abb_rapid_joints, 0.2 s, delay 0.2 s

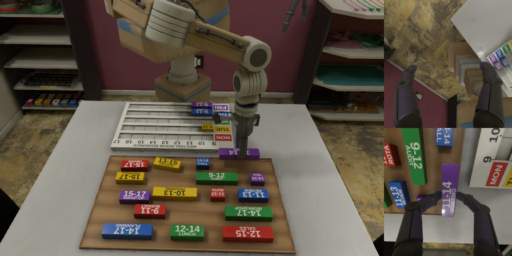R joints 97 21 -116 77 -67 10 16, 456 -236 61, 0 0 -100, -66 75 0, 24, tips 0 -19 146, 0 22 146. L joints 139 33 -114 117 -75 36 -99, 339 242 291, 0 0 -100, 0 -100 0, 126, tips 0 75 146, 0 -74 147. Torso joints 464. Base. Camera 772 -804 661, -52 58 -63, 75 67 0
T_ROB_R: MoveAbsJ [96.6,21.0,-115.9,76.9,-67.1,9.5,15.8], vmax, fine, tool0;
T_ROB_R: g_MoveTo 24.0;
T_ROB_R: Set_thumb [0.0,-18.9,145.6];
T_ROB_R: Set_index [0.0,21.7,146.1];
T_ROB_L: MoveAbsJ [139.2,32.6,-114.3,117.3,-74.8,36.1,-99.0], vmax, fine, tool0;
T_ROB_L: g_MoveTo 126.1;
T_ROB_L: Set_thumb [0.0,74.6,146.0];
T_ROB_L: Set_index [0.0,-74.1,146.5];
Set_torso [464.4];
Set_base [0.0,0.0,0.0];

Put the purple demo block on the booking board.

T_ROB_R: MoveAbsJ [98.2,30.3,-111.9,104.2,-68.6,3.8,32.5], vmax, fine, tool0;
T_ROB_R: g_MoveTo 9.1;
T_ROB_R: Set_thumb [0.0,-2.0,139.0];
T_ROB_R: Set_index [0.0,-3.2,136.4];
T_ROB_L: MoveAbsJ [139.3,32.6,-114.3,117.2,-74.9,36.2,-99.1], vmax, fine, tool0;
Set_torso [463.6];
Set_base [0.1,0.1,0.0];
